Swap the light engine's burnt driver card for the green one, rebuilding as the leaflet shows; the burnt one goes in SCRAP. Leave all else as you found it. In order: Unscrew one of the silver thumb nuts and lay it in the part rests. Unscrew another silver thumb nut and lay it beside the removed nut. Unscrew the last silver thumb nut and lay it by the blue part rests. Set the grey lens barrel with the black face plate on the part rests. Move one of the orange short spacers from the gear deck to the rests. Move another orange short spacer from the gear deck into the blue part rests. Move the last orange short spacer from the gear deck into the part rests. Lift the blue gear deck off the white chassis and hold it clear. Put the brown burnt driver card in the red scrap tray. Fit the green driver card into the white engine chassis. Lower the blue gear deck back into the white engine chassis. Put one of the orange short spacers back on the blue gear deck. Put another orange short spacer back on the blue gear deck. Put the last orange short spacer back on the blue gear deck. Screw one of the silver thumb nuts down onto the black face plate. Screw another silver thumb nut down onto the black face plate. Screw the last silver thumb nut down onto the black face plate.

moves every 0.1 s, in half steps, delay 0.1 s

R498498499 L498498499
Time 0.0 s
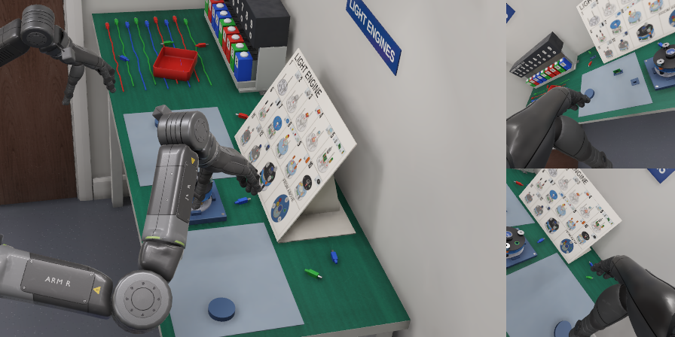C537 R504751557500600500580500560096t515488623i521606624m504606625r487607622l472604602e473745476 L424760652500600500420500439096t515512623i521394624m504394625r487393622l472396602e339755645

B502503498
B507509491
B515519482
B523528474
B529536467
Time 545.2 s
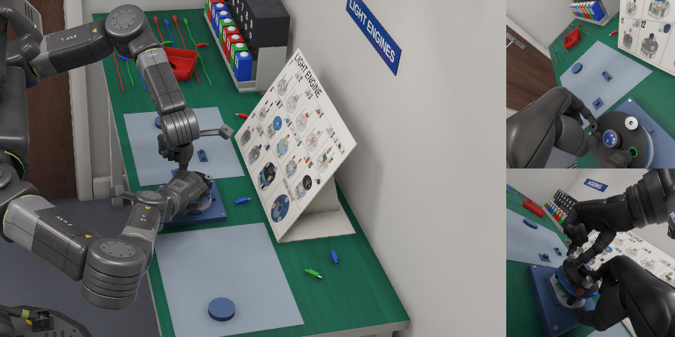C537 R487798607525584548538446575029t515517624i515577625m507544575r490540566l479539560e460745492 L481793627500600501514501401008t515471624i515439626m506457574r490460566l479461560e446724665

L499498502500596500500t501490498i502511497
L499498502500610500500m500500497r500500497l501500497
L498498501500610500500t500491498i501511497m500500497r500500497l501499497
L498498501500610500500m500500497r500500497
L498498501500612500500m500500497r500500497l500500498
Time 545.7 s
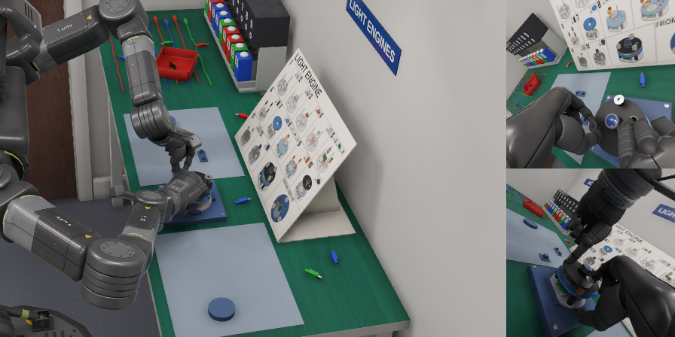C537 R487798607525584548538446575029t515517624i515577626m507544575r490540566l479539560e460745492 L481793627500600501442501418005t516468624i516440625m506457571r490460562l479461556e441718676

L498498501498614501500i502511496m500500497r500500497l500500498
L496498501499612502500e452518598
L496498501499612502500m500500497r500499498l500499498
L496498501500588500500
L499498502499546498500t499491497m500500497r500499498e479514535
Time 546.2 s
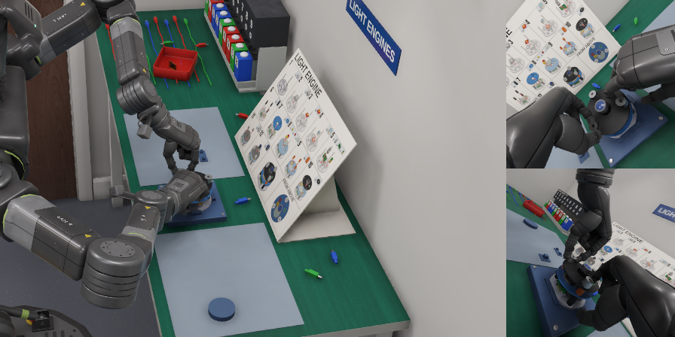C537 R487798607525584548538446575029t515517624i515577625m507544575r490540566l479539560e460745492 L481793627499600501400499501005t516468624i516440625m506456566r490460558l479460552e431721699

hold
L498498501498500501500m500499498r499499499l500499499
Ri501495499
hold
Lt499493498i501508497r500499499
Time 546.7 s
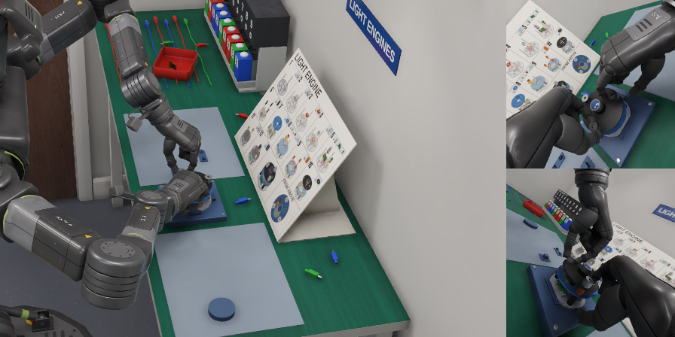C537 R487798607525584548538446575029t515517624i515577625m507544575r490540566l479539560e460745492 L481793627500600501402500522005t516468624i516440625m506456563r490458556l478459551e428723704

Lt500498499i501503499r501500500
Ri501495500 L498496501500492500500t500501500i500499500
L499498502500456500500t500501500i500499500r500501500
L498498501500418500500t500502500i500498500e538476434
L498498499500394500500t500502500i500498500
L498496501502388499500t500502500e548476397
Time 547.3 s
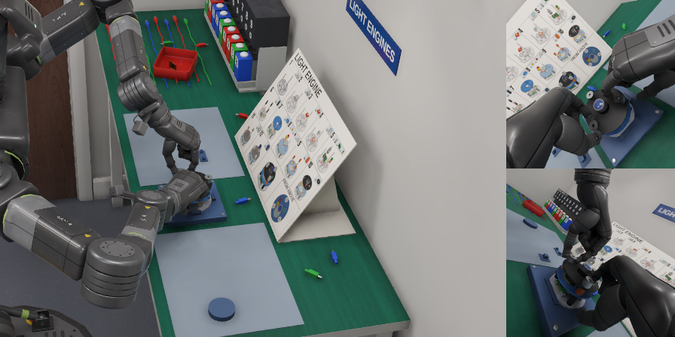C537 R487798608525584548538446575029t515517624i515577625m507544575r490540566l479539560e460745492 L481793627500600500400500495008t516469624i516437625m506455563r490459556l478458551e431721698

L498498501502388499500i500498500m500500502r500500503l500501503
Ri500495500 L499498502502388499500i499498500m500501507r500501504
L498500501500388500500t499501500m500500506r500501507l500502506e535510416
L498500501500388500500m500500503
L498498501502388499500m500501504r500500504l500500503e521512428
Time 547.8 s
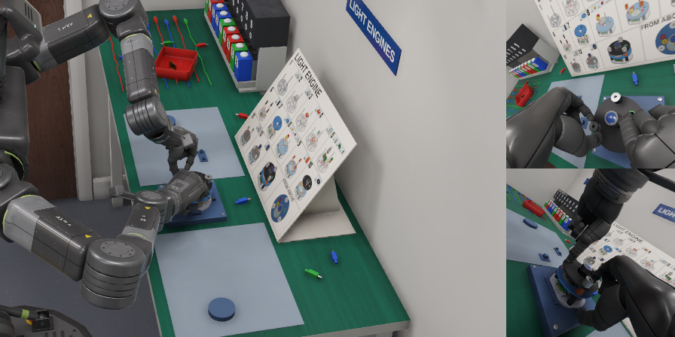C537 R487798607525584548538446575029t515517624i515577626m507544575r490540566l479539560e460745492 L481793627500600500447500415011t516471624i515434625m507456568r490460561l478460554e442720676

L498500501502394499500l501500502e523536450
L499496502502430499500m500501504r500500502
hold
Lm500499502l500500501e502508501
Ll500500501
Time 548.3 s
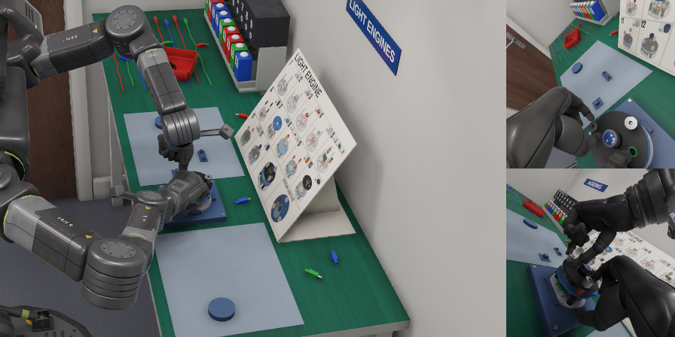C537 R487798607525584548538446575029t515517624i515577626m507544575r490540566l479539560e460745492 L481792627500600501514501401011t515472624i515434625m507458573r490460565l479461558e446725666

Ri501495499
hold
Lt500496500i500505500
L498500501
Li501506500
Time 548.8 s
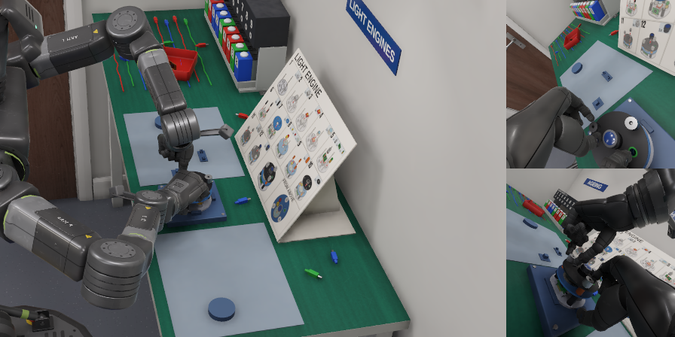C537 R487798607525584548538446575029t515517624i515577625m507544575r490540566l479539560e460745492 L481792627500600501514501401009t515470624i515436626m507457574r490460566l479461559e447726666

Lt500502500i501506500
L498498501t500499500i500502499
Lt501495499i501506498m500500499r500500499
L500500500500524500500t501490497i502510496m500500497r500500497l500500497e493486506
L500500500498564501500t501490497i502511496l501500497
L498498501498596501500i502512496m500500497r500500497e479464537
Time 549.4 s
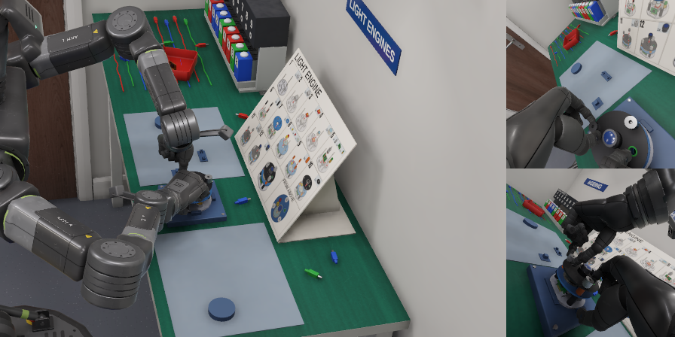C537 R487798607525584548538446575029t515517624i515577625m507544575r490540566l479539560e460745492 L481793627500600501509501400005t515468624i516440625m507456573r490460565l479461559e446725666

L496498501500608500500t500493498i501510497m500500497r500500497l501499498
Ri500494500 L496498501500610500500t499494499i501508498m500500497l500500498
L498498501500610500500t499492498i501509497m500500497r500500497l500500498
L499498502498610501500t499491498i502511497m500500497r500500497l500500498e461496592
L499498502498610501500i502512496m500500497l500499498
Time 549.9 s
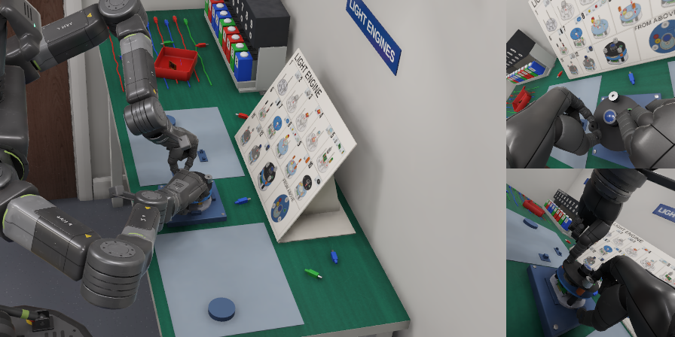C537 R487798607525584548538446575029t515517624i515577625m507544575r490540566l479539560e460745492 L481793627500600501428500430005t516468624i516440625m507456568r491460560l479460555e440719680

L497498503500612500500m500500497r500499498l500499498e452516596
L496498501500612500500t498490497m500500497l500499498
L498498501500588500500m500499498e459518569
Ri501495500 L499498502498546501500i502511496m500499498r499499499l500499499
hold
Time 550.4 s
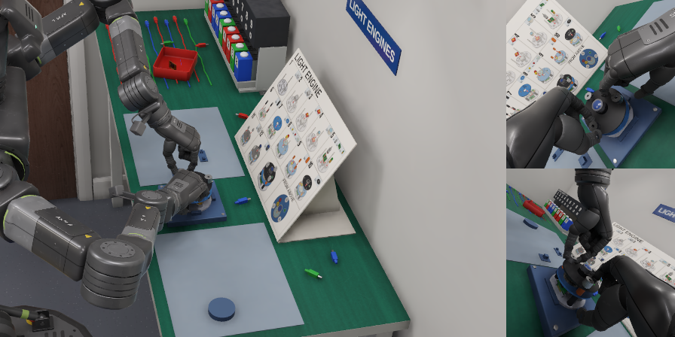C537 R487798608525584548538446575029t515517624i515576625m507544575r490540566l479539560e460745492 L481793627500600501401500514005t517468624i516440625m507456564r491459557l478459551e429722702

L498498501
Lt497491497i502512496r500498499
Lt498494498i502509497r500499499
Lt499498499i500503499r500501500
L498498501500492500500t500501500i500499500
L498498501500458500500t500501500i500499500
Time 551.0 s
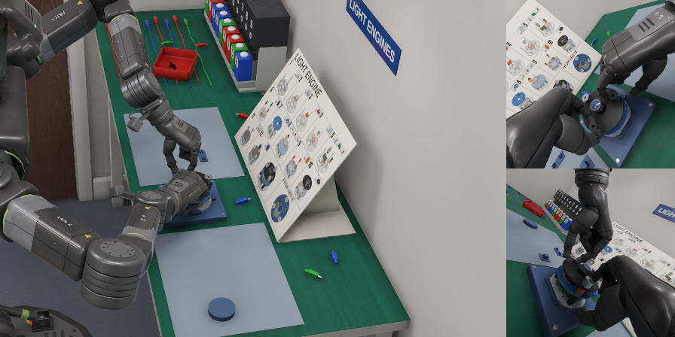C537 R487798607525584548538446575029t515517624i515577626m507544575r490540566l479539560e460745492 L481793627500600501402500520006t517468624i516440625m507455563r490458556l478458551e428723703

L498498501500418500500t500502500i500498500e538478434
L498498501500394500500t500502500i500498500
Ri501496499 L500498500501388498500t500502500
L498498501501388498500t500501500i500498500m500500501r500500501l500501501e545492400
L498498501502386499500t499501500m500501505r500502503l500502504
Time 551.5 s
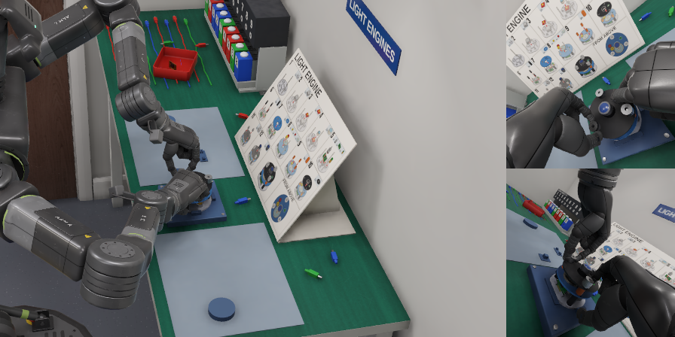C537 R487798607525584548538446575029t515517624i515577626m507544575r490540566l479539560e460745492 L481793627500600500410500457010t517471624i515437625m507455563r490459556l478458551e436719689

L499496502500388500500i500498500m500501504r500501505l500501503
L498498501500390500500m499501507l501501505e527512424
L499498502502388499500r500501503l501501504e519504426
L498498501502394499500t499501501m499499504r500499504l501501504e522534452
Ri500495500 L498498501500432500500m500500502
